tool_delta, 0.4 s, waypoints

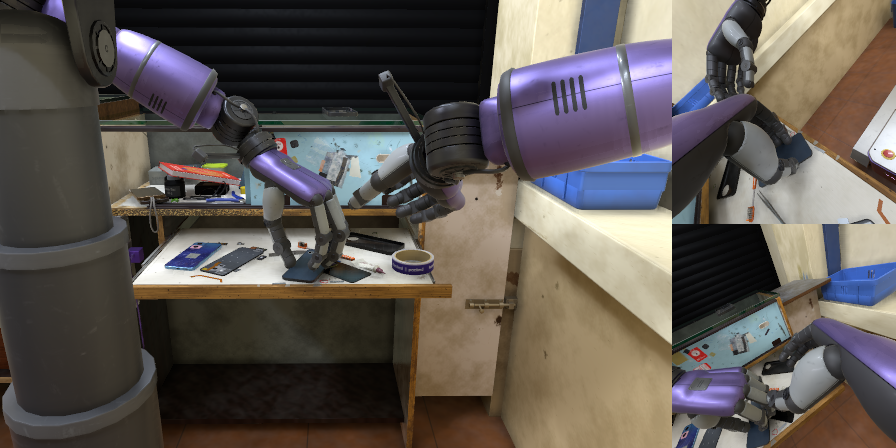R 83 248 955, -58 58 57, 70 0 72, 78, tips 26 30 218, 37 134 219, 7 134 219, -22 135 213, -48 139 191. L -69 399 988, 8 100 -5, -92 9 38, 43, tips 28 -49 217, 37 -110 217, 6 -125 221, -22 -113 213, -48 -117 191. Camera 434, 0 31 95, 100 0 0

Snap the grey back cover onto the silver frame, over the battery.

R500500500500500500499m500499500r500499500l500499500 L499501500500499506485t500489497m501511497l500500500
